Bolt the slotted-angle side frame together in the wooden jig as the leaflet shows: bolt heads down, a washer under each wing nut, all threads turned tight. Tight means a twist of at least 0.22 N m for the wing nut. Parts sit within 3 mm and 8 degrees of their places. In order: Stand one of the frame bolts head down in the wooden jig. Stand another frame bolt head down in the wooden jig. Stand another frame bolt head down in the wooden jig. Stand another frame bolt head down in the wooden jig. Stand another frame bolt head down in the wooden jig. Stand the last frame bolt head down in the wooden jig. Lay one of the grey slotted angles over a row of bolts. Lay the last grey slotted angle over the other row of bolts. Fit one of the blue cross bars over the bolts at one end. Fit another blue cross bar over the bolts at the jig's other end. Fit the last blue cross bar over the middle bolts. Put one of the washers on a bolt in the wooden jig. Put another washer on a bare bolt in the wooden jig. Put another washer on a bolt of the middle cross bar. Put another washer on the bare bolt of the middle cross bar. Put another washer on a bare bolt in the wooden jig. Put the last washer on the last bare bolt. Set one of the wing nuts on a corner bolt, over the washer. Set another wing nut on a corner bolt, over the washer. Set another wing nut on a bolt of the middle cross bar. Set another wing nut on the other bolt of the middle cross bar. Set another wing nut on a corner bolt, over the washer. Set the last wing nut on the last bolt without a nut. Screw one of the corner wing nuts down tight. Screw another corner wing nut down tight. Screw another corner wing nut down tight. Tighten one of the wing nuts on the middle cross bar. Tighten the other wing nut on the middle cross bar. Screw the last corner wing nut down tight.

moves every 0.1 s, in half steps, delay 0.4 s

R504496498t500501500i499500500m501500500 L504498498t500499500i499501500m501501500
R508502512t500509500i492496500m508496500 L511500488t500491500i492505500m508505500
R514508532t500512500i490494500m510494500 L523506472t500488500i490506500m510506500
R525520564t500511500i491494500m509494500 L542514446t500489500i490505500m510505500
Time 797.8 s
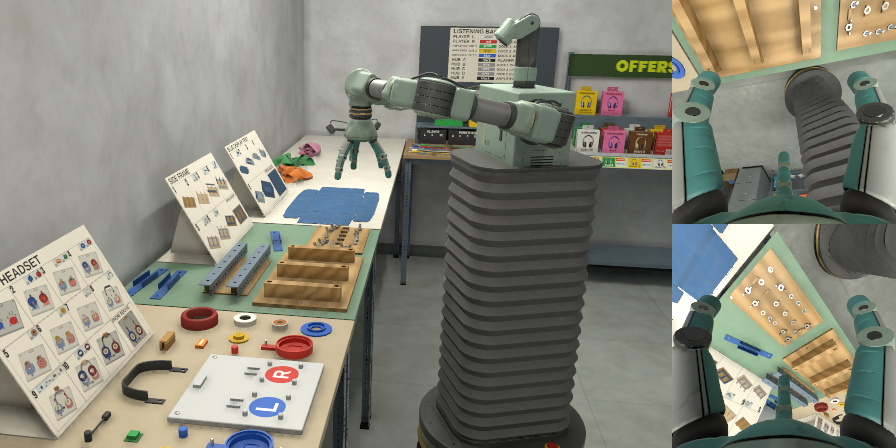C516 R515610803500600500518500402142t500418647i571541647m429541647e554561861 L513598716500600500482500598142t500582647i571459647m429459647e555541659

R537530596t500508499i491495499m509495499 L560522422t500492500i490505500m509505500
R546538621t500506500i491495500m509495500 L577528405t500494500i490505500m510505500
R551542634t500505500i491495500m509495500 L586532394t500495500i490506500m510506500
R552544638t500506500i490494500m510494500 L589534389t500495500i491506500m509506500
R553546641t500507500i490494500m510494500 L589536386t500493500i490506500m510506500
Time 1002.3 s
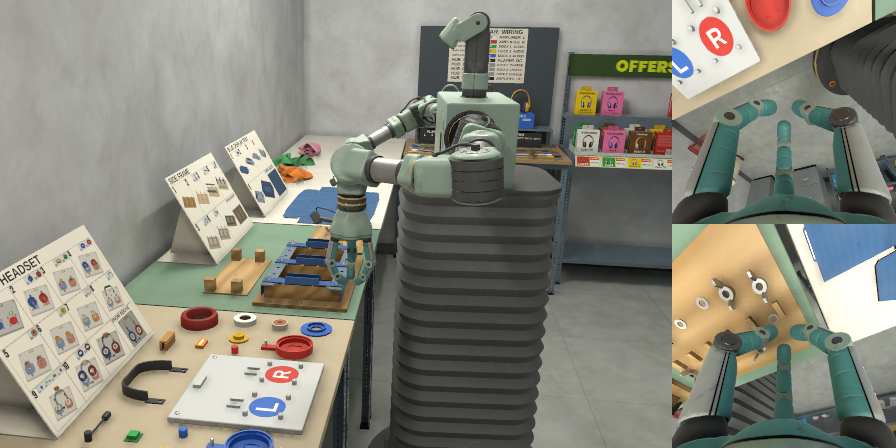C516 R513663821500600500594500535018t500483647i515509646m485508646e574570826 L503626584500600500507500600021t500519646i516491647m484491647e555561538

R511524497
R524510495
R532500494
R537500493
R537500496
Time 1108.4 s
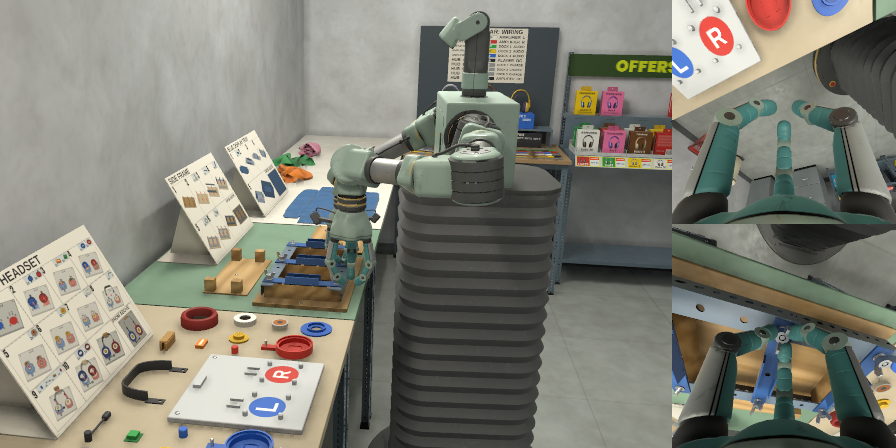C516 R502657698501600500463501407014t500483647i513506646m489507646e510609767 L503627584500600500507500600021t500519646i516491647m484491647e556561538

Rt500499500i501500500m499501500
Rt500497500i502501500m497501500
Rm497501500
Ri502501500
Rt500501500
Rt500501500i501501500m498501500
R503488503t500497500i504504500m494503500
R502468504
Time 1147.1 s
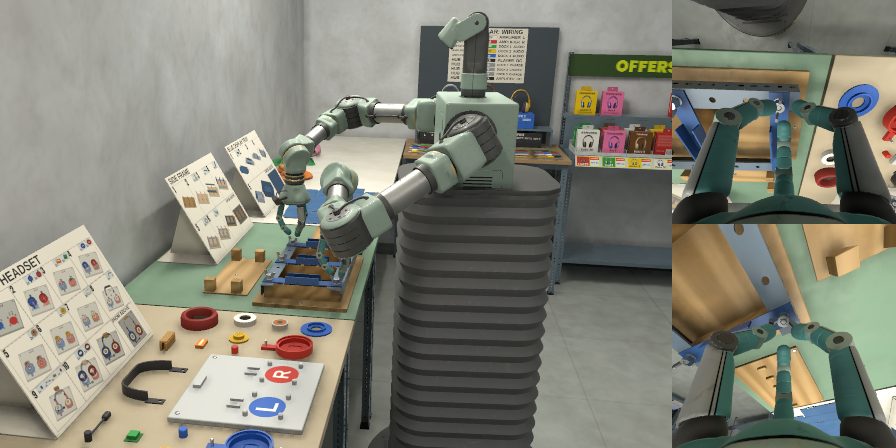C516 R466652745500600500447500585022t500481646i516509646m483509647e511566793 L498651659500600500540500409021t500519646i516491647m484491647e502603590

R510512498500590500500 L491510498501610501500
R511500497500608500500 L492500500501632501500
R511500497500614500500t500500501i499501500 L492498500500640500500m500498500
R511500494500616500500i498501500 L493498505500642500500
R510500493500616500500 L493498507500642500500m500497500e469438510
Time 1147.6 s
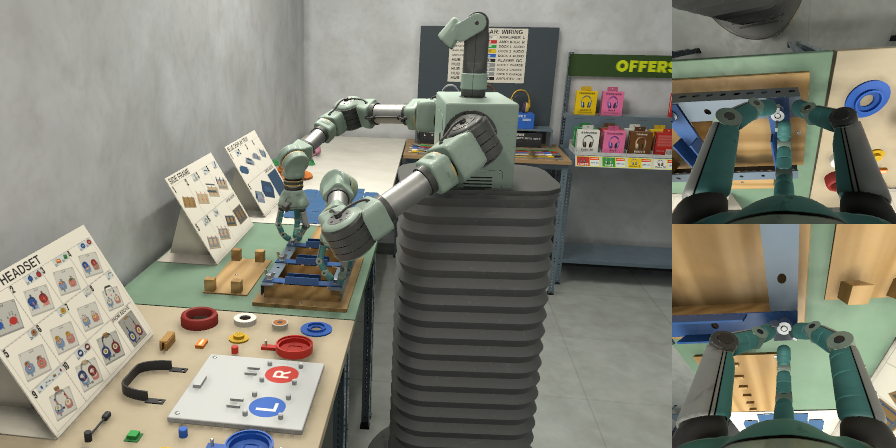C516 R465656745500600500430500572023t500481646i517509647m483509647e510567791 L497656659500600500522500402021t500519646i516491647m484492647e503605590

R505498491500616500500 L495498509500642500500e471440514
R504498490500616500500i497501499 L496498510500642500500
R502498491500616500500 L499496510500642500500m500496501
R501498490501614501500i497501499 L502496510500642500500
R500498492500614500500t500501499 L505498510500642500500
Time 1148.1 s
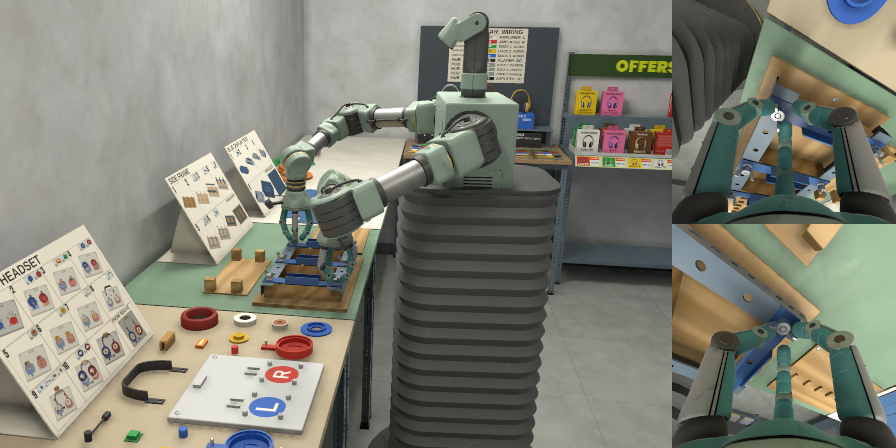C516 R467656744500600500511500599023t500481647i518509647m483509647e512572793 L495656660500600500424500435022t500519646i517490647m484492646e497593590

R497498492500616500500t500501499 L506498511500642500500i499502499
R495498493500616500500 L509498508500642500500
R495496493500616500500 L512498508500642500500m500497501
R496496496500616500500i499500500 L513498504500642500500
R494496497500616500500 L513498504500642500500
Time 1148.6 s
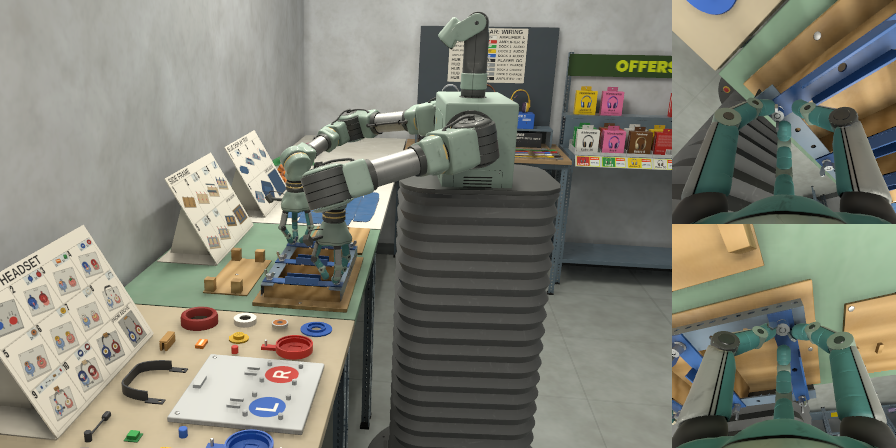C516 R467656742500600500584500554023t500481647i516510646m483509647e512577792 L495656662500600500408500538022t500519646i517490647m484491646e491580594

R493498499501616499500i500499500 L513498501500642500500
R492498500503614500500i501499500 L513498498500642500500e489444530
R493496502501614501500 L513498495500642500500
R494496503500614500500 L512496492500642500500i499502499m499497500
R496498504500616500500 L511498491500642500500
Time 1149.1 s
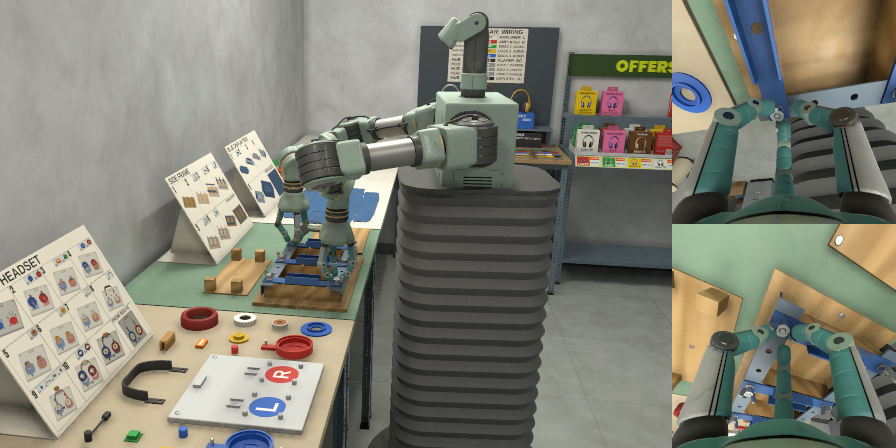C516 R465656741500600500595500467022t500481646i515510646m483509647e513583791 L497656664500600500493500600022t500519646i517490647m484490647e487570600

R497498506500616500500t500499501 L509498490500642500500
R497498506500616500500 L505498488500642500500m500498500
R499498507500616500500t500498501 L502496489500642500500
R500498508500614500500 L501496487500642500500i499502500e502444545
R502498510500614500500e505520494 L498498487500642500500
